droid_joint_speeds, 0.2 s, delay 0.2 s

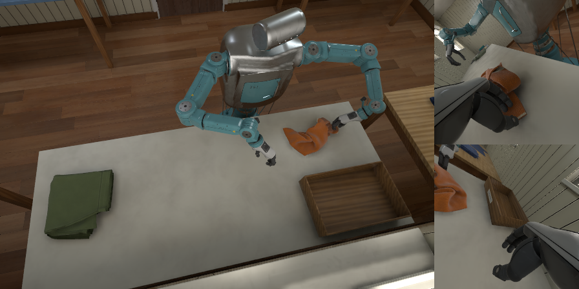R joints 99 40 -79 103 79 -65 19, 559 -100 161, 0 0 -100, 70 71 0, 40, tips 15 19 125, 22 74 125, 4 74 125. L joints 73 86 -79 94 130 -72 -96, 391 415 23, 0 -7 -100, -1 100 -7, 21, tips 15 -28 125, 21 -64 126, 4 -63 126. Torso joints 217. Base. Camera 958 -430 1208, -43 11 -89, 19 98 3

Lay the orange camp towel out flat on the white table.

[0.00, 0.00, 0.00, 0.00, 0.00, 0.00, 0.00, 0.58, 0.000, 0.000, 0.000, 0.000, 0.000, 0.000, 0.000, 0.000, 0.000, 0.02, 0.00, 0.02, 0.03, -0.01, -0.01, 0.05, 0.74, 0.000, -0.001, -0.005, 0.000, -0.007, 0.000, 0.000, -0.013, -0.006, 0.000, 0.000, 0.000, 0.00]
